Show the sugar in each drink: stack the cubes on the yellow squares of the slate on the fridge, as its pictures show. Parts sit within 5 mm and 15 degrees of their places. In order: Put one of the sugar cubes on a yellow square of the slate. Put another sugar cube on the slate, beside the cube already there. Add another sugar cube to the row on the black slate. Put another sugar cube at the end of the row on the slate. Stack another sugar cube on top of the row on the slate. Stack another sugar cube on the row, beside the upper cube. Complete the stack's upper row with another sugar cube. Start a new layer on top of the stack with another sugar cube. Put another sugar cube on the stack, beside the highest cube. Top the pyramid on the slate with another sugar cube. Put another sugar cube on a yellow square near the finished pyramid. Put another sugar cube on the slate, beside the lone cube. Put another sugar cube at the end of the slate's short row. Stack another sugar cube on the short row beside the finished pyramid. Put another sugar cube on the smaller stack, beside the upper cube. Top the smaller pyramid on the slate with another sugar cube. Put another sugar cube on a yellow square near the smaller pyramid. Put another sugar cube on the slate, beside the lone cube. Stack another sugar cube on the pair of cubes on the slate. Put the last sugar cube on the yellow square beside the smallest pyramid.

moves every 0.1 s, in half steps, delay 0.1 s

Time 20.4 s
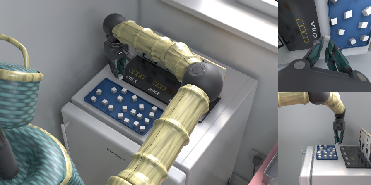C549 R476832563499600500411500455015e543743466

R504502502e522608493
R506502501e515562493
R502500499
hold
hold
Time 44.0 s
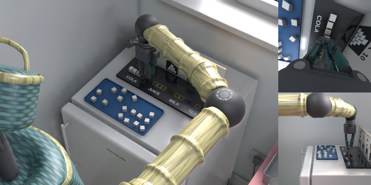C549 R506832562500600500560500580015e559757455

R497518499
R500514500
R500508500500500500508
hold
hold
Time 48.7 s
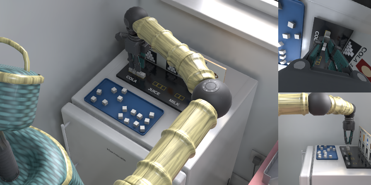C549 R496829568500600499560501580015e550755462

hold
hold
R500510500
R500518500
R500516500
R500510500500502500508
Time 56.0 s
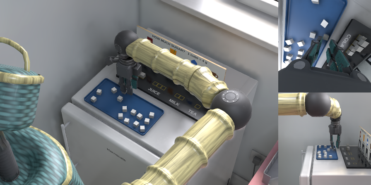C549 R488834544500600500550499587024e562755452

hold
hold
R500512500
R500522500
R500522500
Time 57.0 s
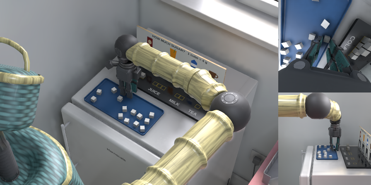C549 R488839544500600500550500587024e562757452

hold
hold
R500496500
R500482500
R502466503500502500500
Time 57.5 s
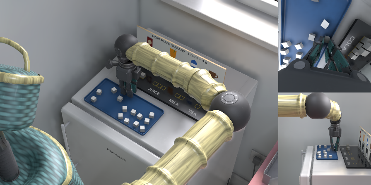C549 R488838544500600500550500587015e562757452

R520454523500506500500
R540454548500508500500
R556464569500512500500
R560476576500514500500
R548486560500510500500
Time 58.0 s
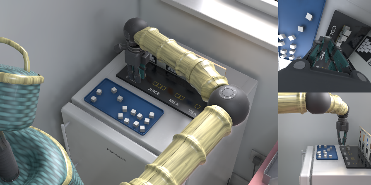C549 R496828553500600500555500583015e560752453

R532498539502506499500
R516504521
R505504508502502499500
R502502503
hold
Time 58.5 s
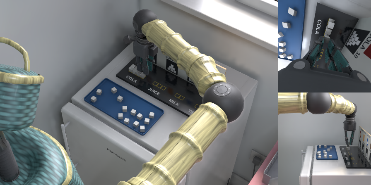C549 R504828563500600500560500580015e557753456

hold
hold
R497508499
R496516498
R497520499
R500518500
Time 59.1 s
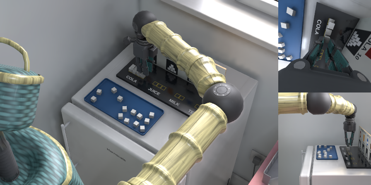C549 R503830563500600500560500580015e557753456

R500514500
R500508500500502500509
hold
R499500498
hold
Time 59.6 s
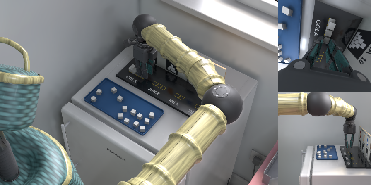C549 R503833563500600500561500579025e557755457

R500498500
R500486500
R497476495500498500500
R485480476500492500500
R468492454500486500500
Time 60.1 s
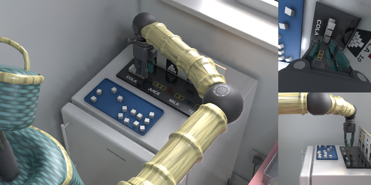C549 R503830562500600500561500580025e557753456

R453502430500478500500
R442510413498472501500
R441518412497472499500e524506478
R449522424497476499500
R463522445498482501500
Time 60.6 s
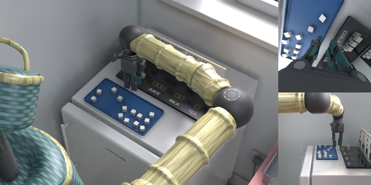C549 R490831543501600500542499591025e563752450

R475518464498488501500
R485510481498494501500
R493504493
R499502498
hold
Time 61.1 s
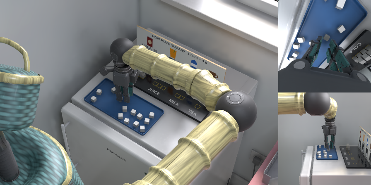C549 R484835535500600500533500594025e565753449

hold
hold
R500512500
R501522502
R501520502
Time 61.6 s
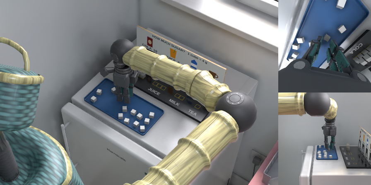C549 R484837535500600500533500594025e565754449

R498512501500500500489
R497506499
hold
hold
R500498500
R500484500
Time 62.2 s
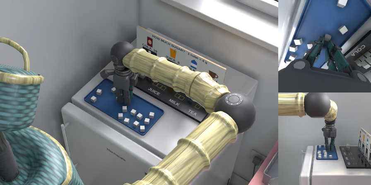C549 R484839535500600500533500594016e565755449

R502466503500502500500
R511458524500508500500
R522458553500514500500
R533458581500520500500e475488523
R540460600502526499500e466494531
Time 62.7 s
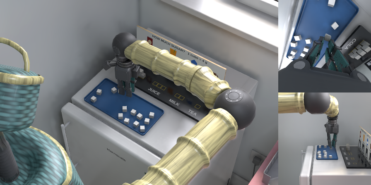C549 R487831540500600499539501592016e563751450

R542474599502528499500
R534488587502524499500
R525498565502516499500
R517502541502510499500
R508504521502506499500
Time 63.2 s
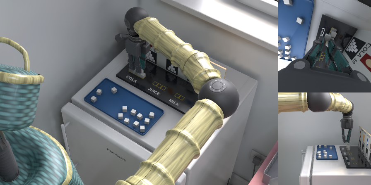C549 R497825564500600499558501582016e553751459

R505502508502504499500
hold
R498500501502500499500
hold
hold
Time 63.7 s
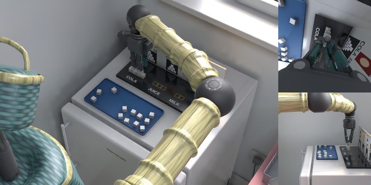C549 R498826567500600499560500580016e552752461

R503508498500490500500
R508516497500480500500
R506516498500484500500
R502510499500494500508
hold
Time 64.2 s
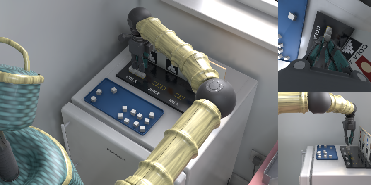C549 R499828567500600500552500585016e552753460

hold
hold
hold
R500488500
R496478498500502500500
R481480481500508500500
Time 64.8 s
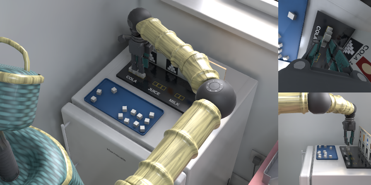C549 R499828567500600500552500585024e552753460

R464492462500516500500
R446506442500522500500
R433520429500528500500
R429530426498528501500
R437534435498526501500
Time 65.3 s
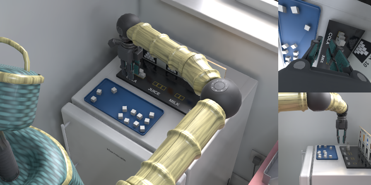C549 R488827555500600501565499576024e556749457

R457530454498520501500
R473522470498512501500
R486514485
R494508494500502500500
R496504498
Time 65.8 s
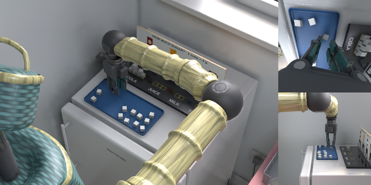C549 R477834544500600500576500565024e556751457

hold
hold
hold
R501510502
R501520502500502500500
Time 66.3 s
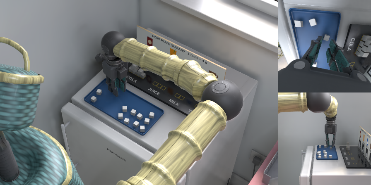C549 R476835543500600500577500564024e556751457

R500520500
R498512501500500500489
hold
hold
hold
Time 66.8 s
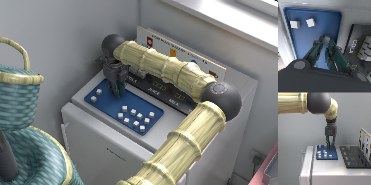C549 R476838544500600500577500564015e556753457

R500498500
R499482498
R503466501
R520456516500494500500
R540454534500488500500
R562454553498484501500
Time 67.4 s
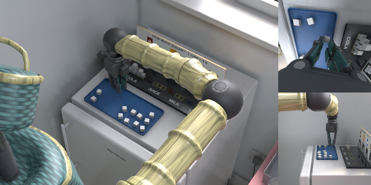C549 R479831546500600500575500566015e556749457

R577456565500480500500
R575468566500480500500
R567482557500482500500
R549496543502486499500
R532502527502492499500
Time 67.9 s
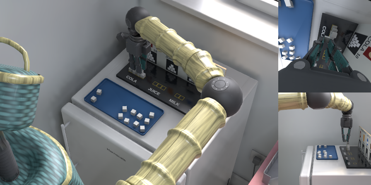C549 R499823562499600499563501578015e556747457

R516504514502496499500
hold
R500502500
hold
hold
hold
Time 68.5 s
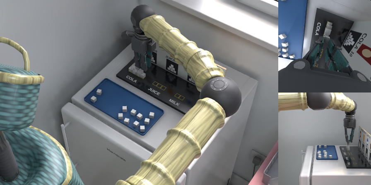C549 R502824564500600500560500580015e555748458

R498508501
R496518500
R497522499
R500518500
R500512500
R499508498500500500508
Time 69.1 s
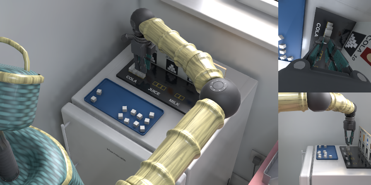C549 R502828564500600500561500580015e555750458

hold
hold
hold
R498498501
R498486501
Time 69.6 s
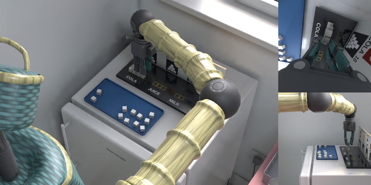C549 R501829564500600500561500580023e555751458

R496476498
R478480488500496500500
R455492474500490500500
R431504463499482498500
R415512452499478498500
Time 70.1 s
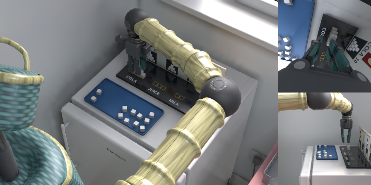C549 R495825561500600500556500583023e555748458

R406520449500478500500
R408524449498478501500
R416528454498480501500
R426530459498482501500
R445524469498486501500
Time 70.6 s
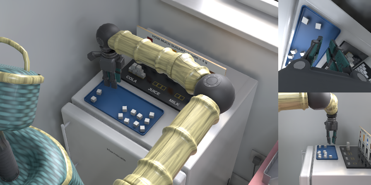C549 R472830549501600500540500592023e551748461

R464518480498492501500
R483510492500496500500
R492506495
hold
hold
